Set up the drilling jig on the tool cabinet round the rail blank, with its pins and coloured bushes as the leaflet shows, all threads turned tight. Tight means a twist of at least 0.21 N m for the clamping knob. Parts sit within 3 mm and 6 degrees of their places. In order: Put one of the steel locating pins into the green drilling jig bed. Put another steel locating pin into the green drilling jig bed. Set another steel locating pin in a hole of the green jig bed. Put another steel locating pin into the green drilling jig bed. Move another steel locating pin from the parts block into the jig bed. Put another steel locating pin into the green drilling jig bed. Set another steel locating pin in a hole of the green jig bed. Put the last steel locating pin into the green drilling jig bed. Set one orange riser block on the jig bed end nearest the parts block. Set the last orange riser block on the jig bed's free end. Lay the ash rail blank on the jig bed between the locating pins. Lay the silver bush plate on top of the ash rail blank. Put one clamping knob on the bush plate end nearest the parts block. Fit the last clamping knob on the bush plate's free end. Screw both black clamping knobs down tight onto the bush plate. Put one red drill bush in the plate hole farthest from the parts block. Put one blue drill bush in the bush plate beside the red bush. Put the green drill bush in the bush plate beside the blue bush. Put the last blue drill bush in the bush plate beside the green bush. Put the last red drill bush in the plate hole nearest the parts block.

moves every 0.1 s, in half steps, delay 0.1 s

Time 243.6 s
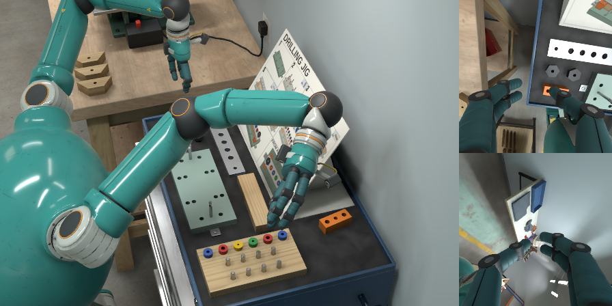C542 R512738471456538418526418448014t500484645i512515646m488515646e472742541 L459794642500600500535500406043t500531645i512471647m488471647e392747674

R501486504
hold
hold
hold
hold
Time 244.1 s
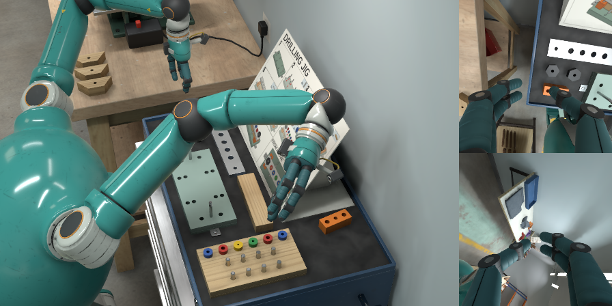C542 R512736471455535418525416451014t500484645i512515646m488515646e472742541 L459794642500600500535500406043t500531645i512471647m488471647e393747674

hold
R488472468480516489500
R473442437462534480500
R467432438453540482500
R468432456448536486500
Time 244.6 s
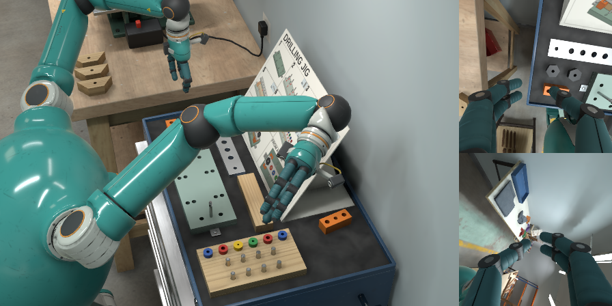C542 R507726462442522421507405468014t500484645i512515646m488515646e479744534 L459794642500600500535500406043t500531645i512471647m488471647e392747674

R467434477445534490500
R468438489446534494500
R469446498446536500500
R473454507446538502500
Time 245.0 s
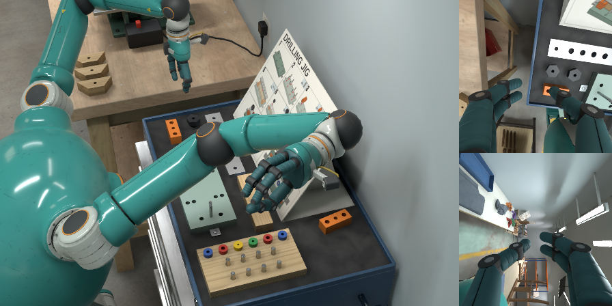C542 R500712459424496435499400508014t500484645i512515646m488515646e487750527 L459794642500600500535500406043t500531645i512471647m488471647e392747674

R477462517447540505500
R479468524448540507500
R486476531446540509500e528540456
R490482539446542509500e522536454
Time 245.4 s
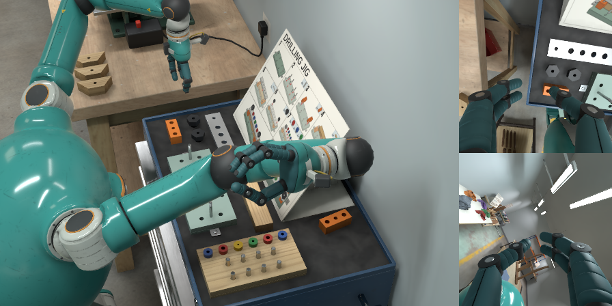C542 R495704465410473467510411545014t500484645i512515646m488515646e493759517 L459794642500600500535500406043t500531645i512471647m488471647e392747674

R495490542448540509500e526544447
R500498546450538510500e526564439
R508510550448538509500e526572424
R511516554446540509500e519568412
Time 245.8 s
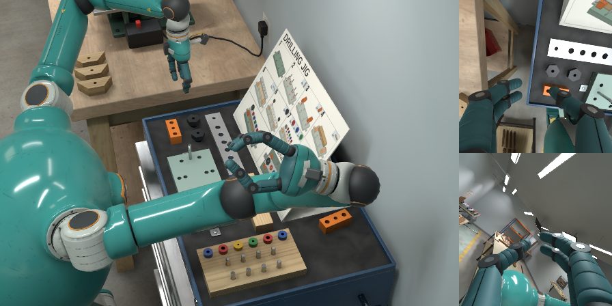C542 R495703475407463502529432567014t500484645i512515646m488515646e498767508 L459794642500600500535500406043t500531645i512471647m488471647e392747674

R514524555448540509500e512562408
R517532552448538507500e502550412
R524544552448536507500e496542412
R524550550448534507500e491536409 L500500500
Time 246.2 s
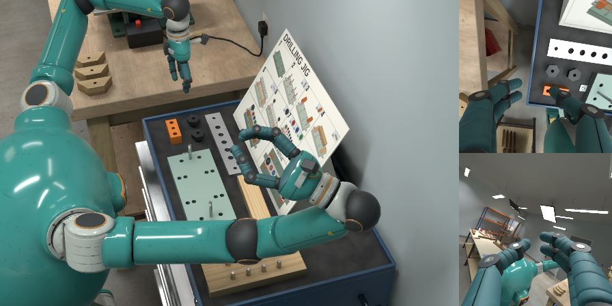C542 R500711489417468546555467577014t500484645i512515646m488515646e500782485 L459794642500600500535500406043t500531645i512471647m488471647e392747674

R526562544447534505500e483530400
R528574543443534504500e475522398
R525582538442534501500e468510401
R525590531443530497500e463498405
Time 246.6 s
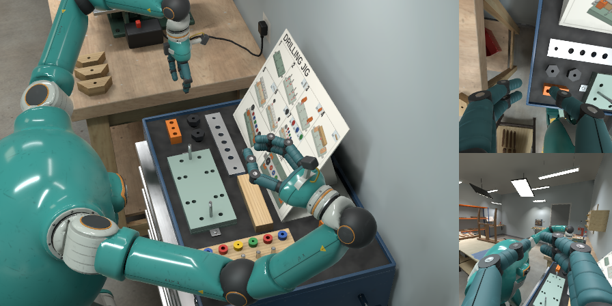C542 R505725498431488571572496569014t500484645i512515646m488515646e497787469 L459794642500600500535500406043t500531645i512471647m488471647e392747674

R522602526441526495500e458488408
R518614525438524492500e456480416
R511618521438518486500e457468429
R504618518439510480500e459458442
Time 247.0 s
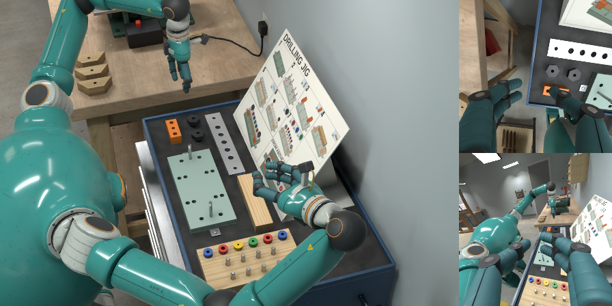C542 R510753504447531579585520549014t500484645i512515646m488515646e486783446 L459794642500600500535500406043t500531645i512471647m488471647e392747674

R498614514441500474500e470460463
R497610512444494469500e481462478
R496596509448488464500e487464488
R496586507450482462500e494472498
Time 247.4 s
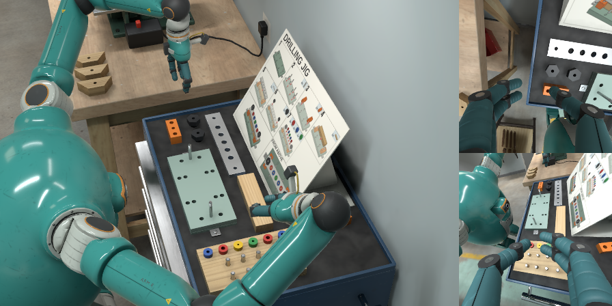C542 R509777506456571555587520544014t500484645i512515646m488515646e481775440 L459794642500600500535500406043t500531645i512471647m488471647e393747674

R498570506455478459500e502476507
R501558504459474458500e504474509
R505544503464472457500e505472512
R509532504466470458500e503470511
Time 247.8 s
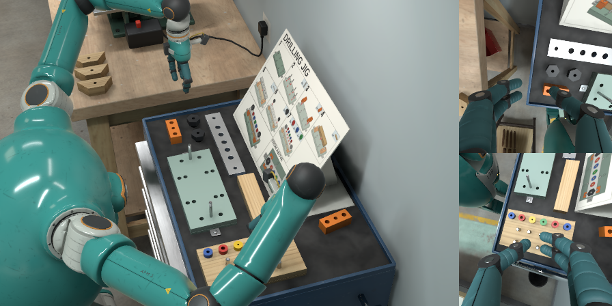C542 R510791506475594522582509556014t500484645i512515646m488515646e481770442 L459794642500600500535500406043t500531645i512471647m488471647e393747674

R511524505468468456500e503472511
R513516505472470457500e502472507
R515526512487482472500e499488502
R518536519506494485500e494502490
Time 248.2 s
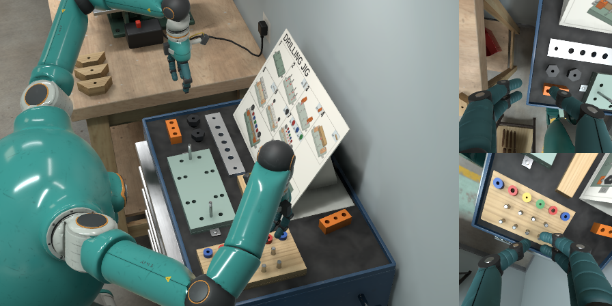C542 R513796507500600502570499571014t500484645i512515646m488515646e482765444 L459794642500600500535500406043t500531645i512471647m488471647e393747674

R518548519512498493500
R514552516512500495500
R507542512
R503526505
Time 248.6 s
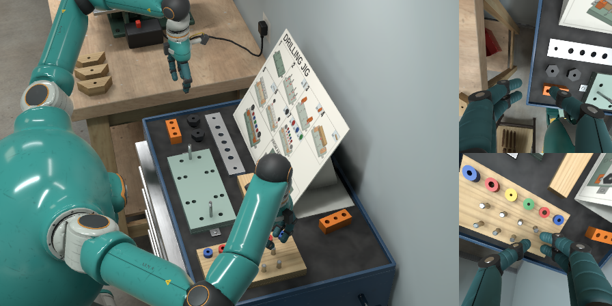C542 R516806511504600509570491571014t500484645i512515646m488515646e481768441 L459794642500600500535500406043t500531645i512471647m488471647e393747674

R501514502502500501500
R500508500
R500504500
hold
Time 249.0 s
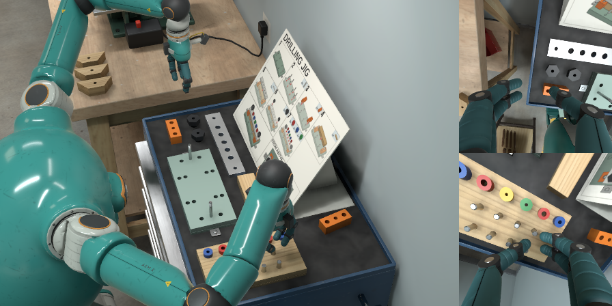C542 R516808511504599510570490571014t500484645i512515646m488515646e480769441 L459794642500600500535500406043t500531645i512471647m488471647e392747674

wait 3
R498508501
R497518503
R497524503
R499524502
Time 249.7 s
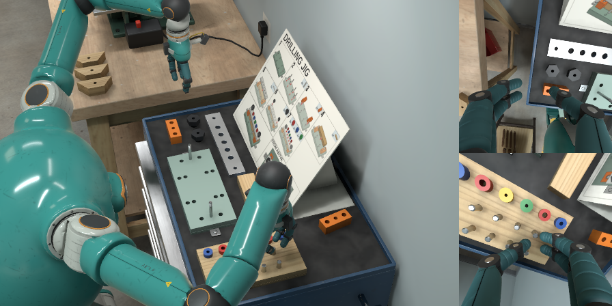C542 R516810512504599510570490571014t500484645i512515646m488515646e480769441 L459794642500600500535500406043t500531645i512471647m488471647e392747674

R500524500
R500520500
R500512500
hold
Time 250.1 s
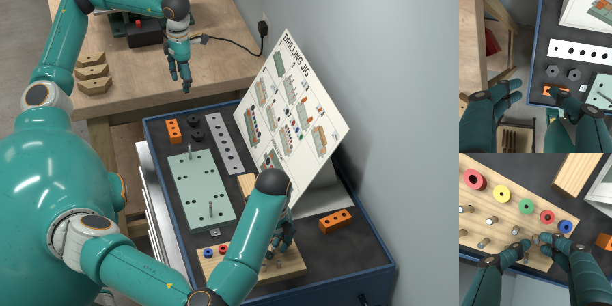C542 R516815512504599510570490571014t500484645i512515646m488515646e480771440 L459794642500600500535500406043t500531645i512471647m488471647e393747674

hold
Rt500504500i500497500m500497500
Ri500496500m500496500
Rt500505500i500496500m500496500
Rt500504500i500496500m500496500
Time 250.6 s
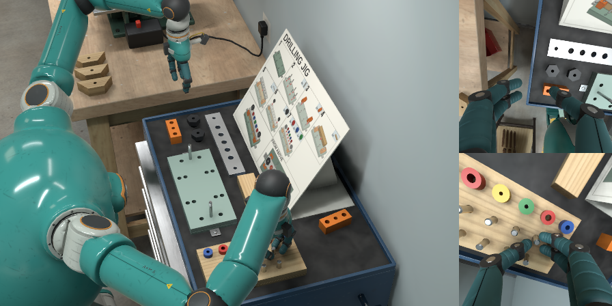C542 R516816512504599510570490571009t500487645i512513646m488513646e480771440 L459794642500600500535500406043t500531645i512471647m488471647e393747674

Rt500504500i500496500m500496500
Rt500499500i500501500m500496500
Rt500499500i500501500m500495500
Rt500501499i500498499m500501500
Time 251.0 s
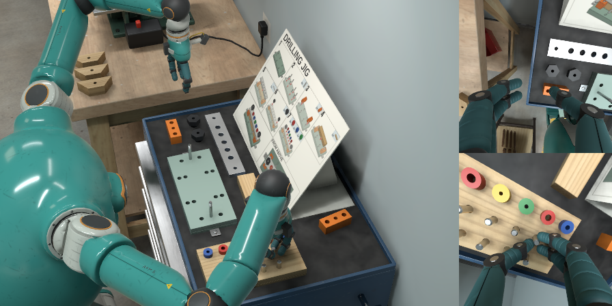C542 R516816512504599510570490571004t500489646i512512647m488508646e480771440 L459794642500600500535500406043t500531645i512471647m488471647e392747674

Rt500505498i500495498m500499499
Rt500507498i500494498m500498499
hold
hold
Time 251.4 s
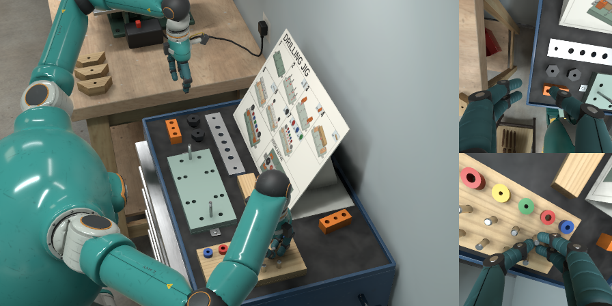C542 R516816512504599510570490571001t500491645i512511646m488506646e480771440 L459794642500600500535500406043t500531645i512471647m488471647e393747674

Rt500504498i500494498
hold
hold
R500484500
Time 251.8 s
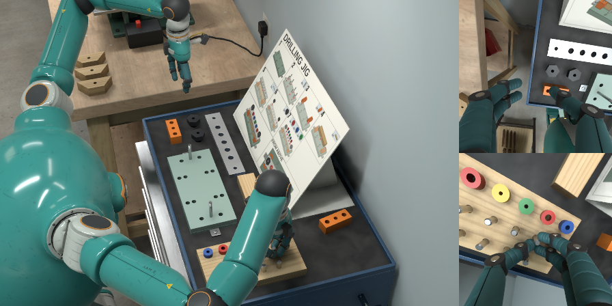C542 R516816512504599510570490571000t500492645i512511647m488505645e480771440 L459794642500600500535500406043t500531645i512471647m488471647e392747674

R499468502
R497458505500498500500
R493458513500496500500
R482466539500490500500
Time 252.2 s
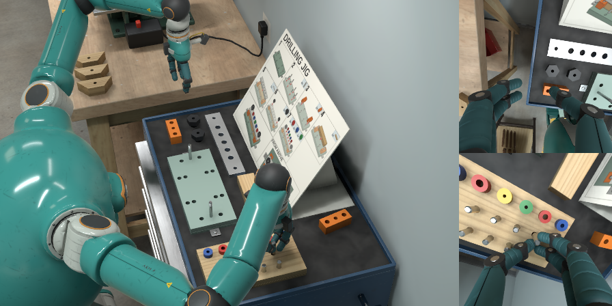C542 R515809512504599510569490572000t500492645i512511647m488505645e481769442 L459794642500600500535500406043t500531645i512471647m488471647e392747674

R466478566500484500500
R457488584500480500500e539500556
R453492591500478500500
R451494593500478500500
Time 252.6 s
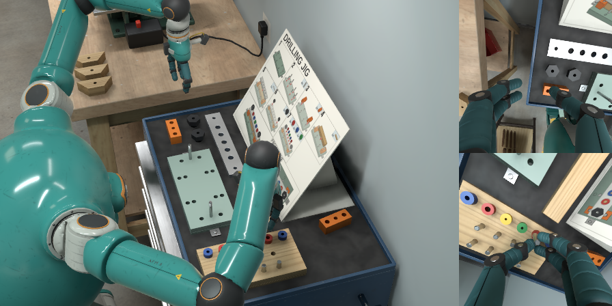C542 R509805524503599510561490578000t500492645i512511647m488505645e487769450 L459794642500600500535500406043t500531645i512471647m488471647e393747674

R451496593500478500500
R452496595500478500500
R452496595500478500500
R453496593502478501500
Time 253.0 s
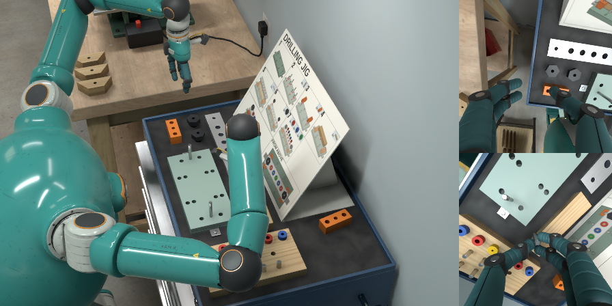C542 R499804545502599510547490588000t500492645i512511647m488505645e496770468 L459794642500600500535500406043t500531645i512471647m488471647e393747674

R453496593502478501500e515492593
R453496593500478500500
R451494593500478500500
R451496593501478502500
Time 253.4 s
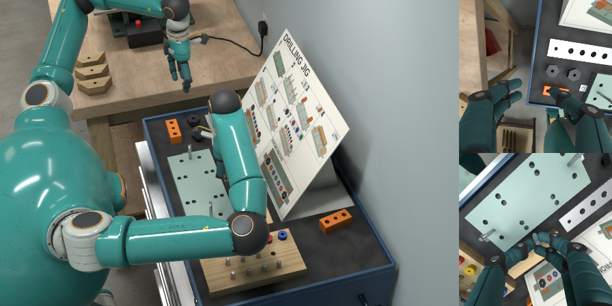C542 R487803567500600510530491595000t500492645i512511647m488505645e499769495 L459794642500600500535500406043t500531645i512471647m488471647e392747674

R453496593502478501500
R456498590502478501500
R457502584500480500500
R467518562500484500500
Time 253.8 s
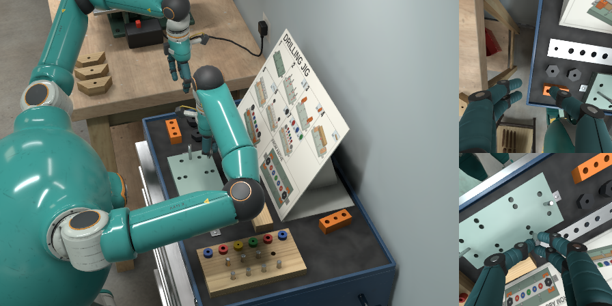C542 R476802587497599510514491599000t500492645i512511647m488505645e496768515 L459794642500600500535500406043t500531645i512471647m488471647e392747674

R480532536502490499500
R495534513502496501500t500503499i500493497
R499528502
R500520500
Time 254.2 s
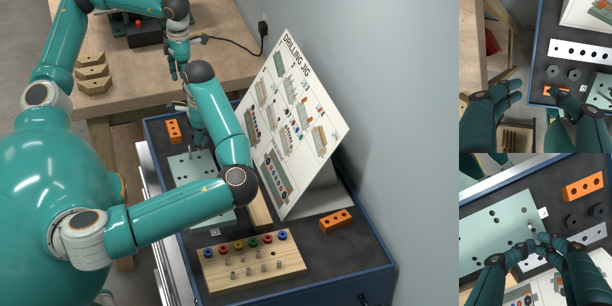C542 R473808594497600510508491599000t500491645i512511647m488505645e495771519 L459794642500600500535500406043t500531645i512471647m488471647e392747674

R500510500
R500504500
hold
hold
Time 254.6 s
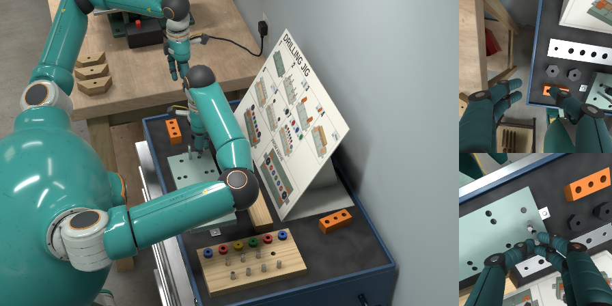C542 R472810594497599510508490599000t500491645i512511646m488505645e495772519 L459794642500600500535500406043t500531645i512471647m488471647e392747674

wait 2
R500502500
R498506499
R496510499500498500500
R498512499
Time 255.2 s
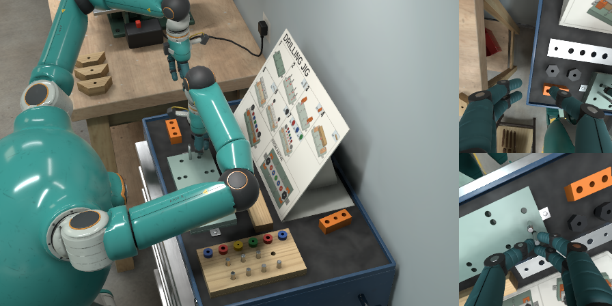C542 R472811594497599510508490599000t500491645i512511646m488505645e496773519 L459794642500600500535500406043t500531645i512471647m488471647e392747674

R500510500
R500510500
R500510500
R500512500
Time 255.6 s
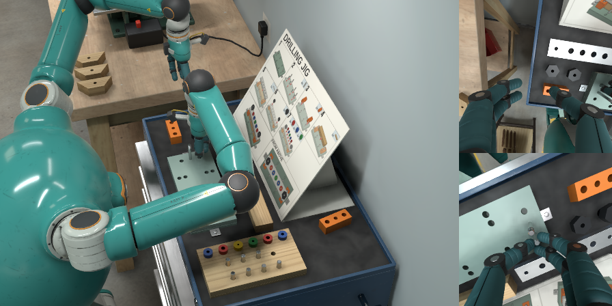C542 R472814594497599510507491599000t500491645i512511646m488505645e496774519 L459794642500600500535500406043t500531645i512471647m488471647e392747674

R500512500
R500510500
R500508500
hold
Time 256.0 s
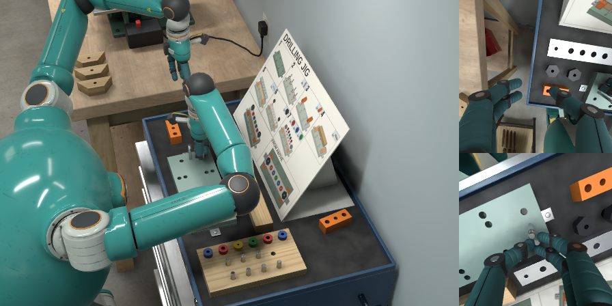C542 R472816594497599510507490599000t500491645i512511646m488505645e496775518 L459794642500600500535500406043t500531645i512471647m488471647e392747674

hold
Rt500503499i500496499
Rt500501500i500499500
Rt500499500i500501500m500501500
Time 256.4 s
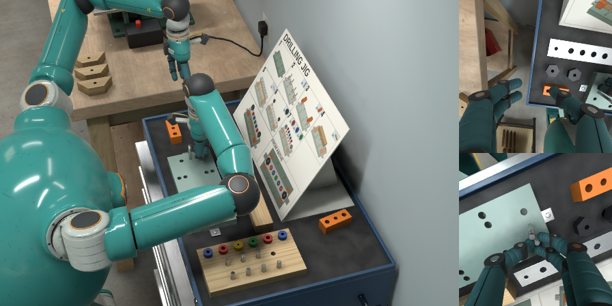C542 R472816594497599510507490599000t500491645i512511647m488505645e496775518 L459794642500600500535500406043t500531645i512471647m488471647e392747674

Rt500498500i500502500m500503500
Rt500496500i500503500m500504500
Rt500495500i500504500m500505500
Rm500507501
Rt500497500i500501500m500506501
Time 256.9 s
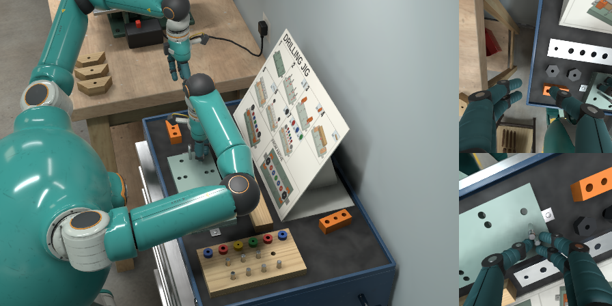C542 R472816594497599510507490599008t500486645i512515647m488509645e496775518 L459794642500600500535500406043t500531645i512471647m488471647e392747674

hold
Ri500499500m500503501
hold
Rm500501500
hold
R500498500
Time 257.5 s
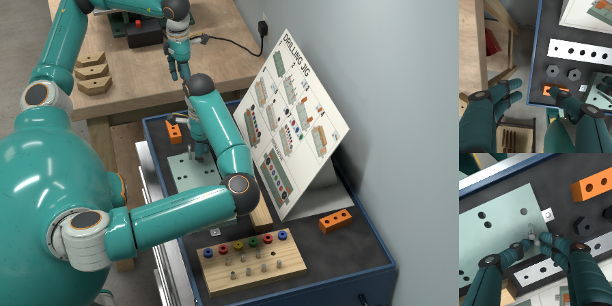C542 R472816594497599510507490599013t500484645i512515647m488515647e496775518 L459794642500600500535500406043t500531645i512471647m488471647e392747674

R500484500
R501468498500502500500
R505458489500512500500
R513460474500526500500
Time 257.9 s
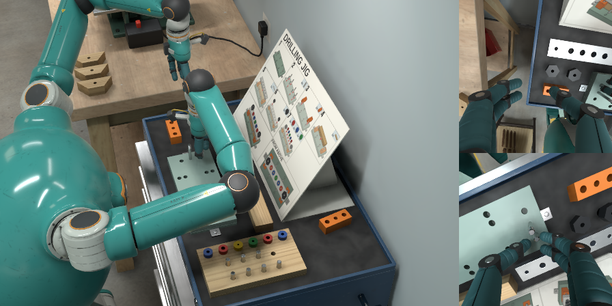C542 R472810593497599510511490599013t500484645i512515647m488515646e496772518 L459794642500600500535500406043t500531645i512471647m488471647e392747674

R526472447500544500500
R535486422500558500500
R540494411500566500500e516490409
R540498409500568500500e509486403
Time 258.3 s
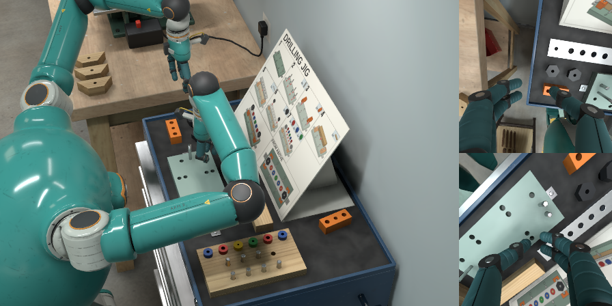C542 R480806578502599511548490587013t500484645i512515647m488515646e499769503 L459794642500600500535500406043t500531645i512471647m488471647e392747674

R538500409499568502500
R535498408499568502500
R527500404498568501500
R523498403498566499500
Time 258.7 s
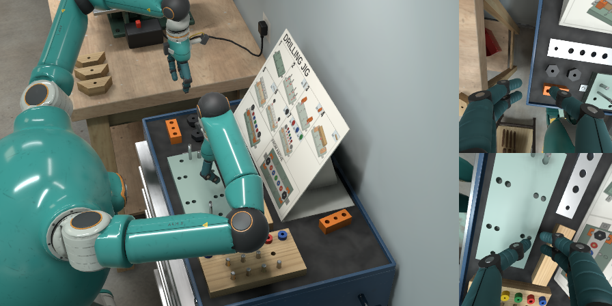C542 R487806561506599509581490557013t500484645i512515647m488515646e499768487 L459794642500600500535500406043t500531645i512471647m488471647e392747674

R517500403500566500500
R511498402500568500500
R505498402498568501500
R503498402498568501500
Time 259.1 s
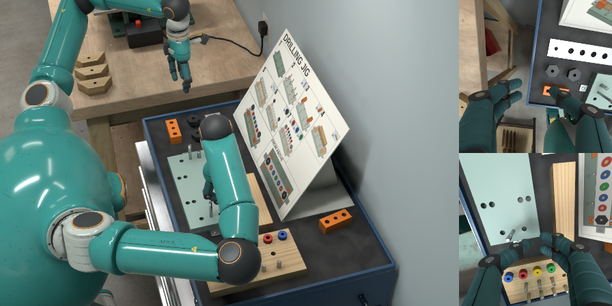C542 R490806539510599505599490511013t500484645i512515647m488515646e494766466 L459794642500600500535500406043t500531645i512471647m488471647e392747674

R501500401499568502500e445478409
R499500401500568500500
R499498402500566500500
R499500402499566502500
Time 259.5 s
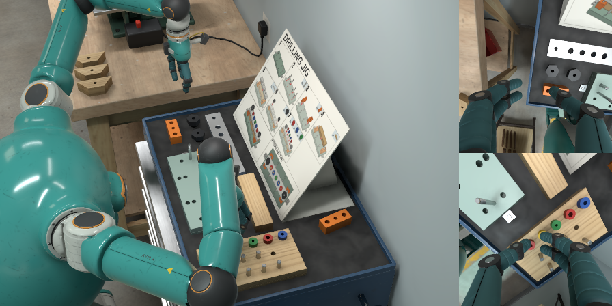C542 R490805518511599500592490461013t500484645i512515647m488515646e483762446 L459794642500600500535500406043t500531645i512471647m488471647e392747674

R500502405498564501500
R500508415498560499500
R500514444500542500500
R499518471500524500500
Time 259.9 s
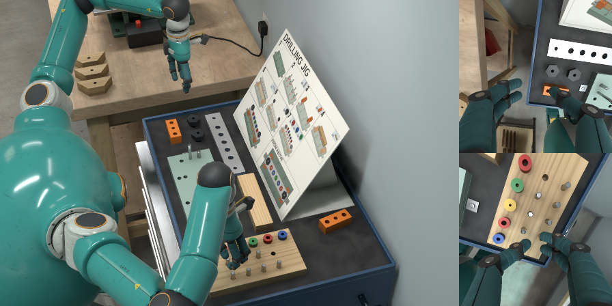C542 R490807498509599495565490424013t500484645i512515647m488515646e466758431 L459794642500600500535500406043t500531645i512471647m488471647e392747674

R501516488498512499500
R501510496498506499500
hold
R500500500
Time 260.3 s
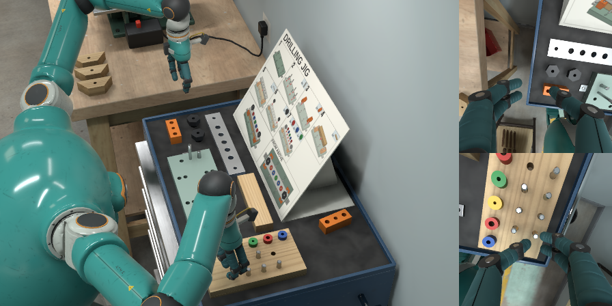C542 R491809496509599494558490419013t500484645i512515647m488515646e462758428 L459794642500600500535500407043t500531645i512471647m488471647e392747674

hold
hold
R500500500
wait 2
R500508500
R500516500
R501520498
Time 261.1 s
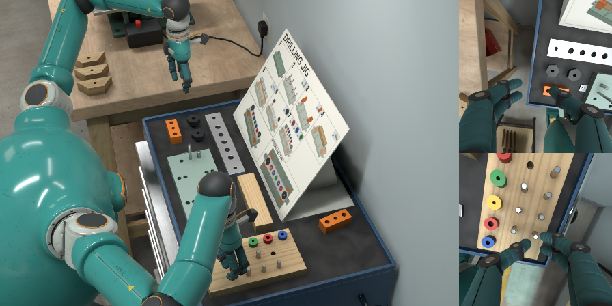C542 R490810496509599494558490419013t500484645i512515647m488515646e462758428 L459794642500600500535500406043t500531645i512471647m488471647e392747674

R501522498
R500520500
R499516502
R500510500
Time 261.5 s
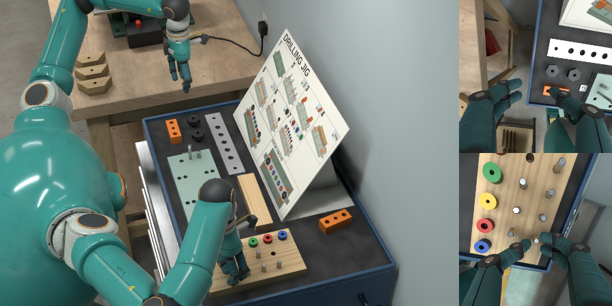C542 R491815496509599494558490419013t500484645i512515647m488515646e462759428 L459794642500600500535500406043t500531645i512471647m488471647e392747674

hold
hold
Rt500504500i500496500m500496500
Ri500495500m500495500
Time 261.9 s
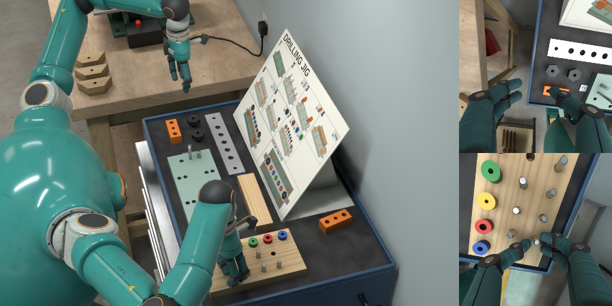C542 R490816496509599494558490419012t500485645i512514647m488514646e462759428 L459794642500600500535500406043t500531645i512471647m488471647e392747674

Rt500504500i500495500
Rt500504500i500494500m500495500
Rt500504500i500494500m500495500
Rt500499500i500499499m500495500
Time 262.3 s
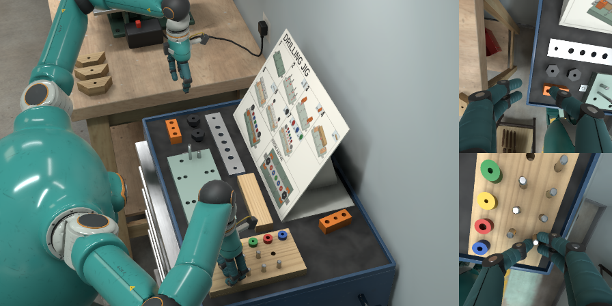C542 R490816496509599494558490419003t500489646i512510648m488508647e462759428 L459794642500600500535500406043t500531645i512471647m488471647e392747674

Rt500501499i500497498m500500499
Rt500505498i500494498m500499499
Rt500506498i500494498m500498499
hold
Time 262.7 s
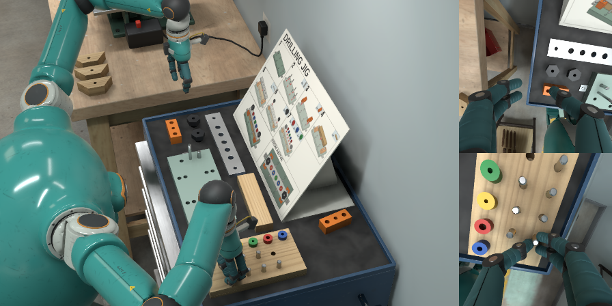C542 R490816496509599494558490419001t500490645i512510647m488506646e462759428 L459794642500600500535500406043t500531645i512471647m488471647e392747674

Ri500493497
hold
hold
R500484500
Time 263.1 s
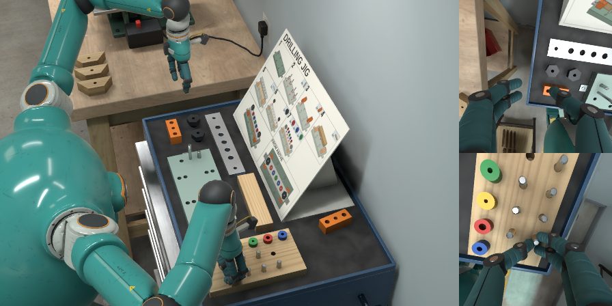C542 R490816496509599494558490419000t500490645i512510647m488504645e462759428 L459794642500600500535500406043t500531645i512471647m488471647e392747674

R499470502
R499460504
R495458511500502500500
R483466535500506500500
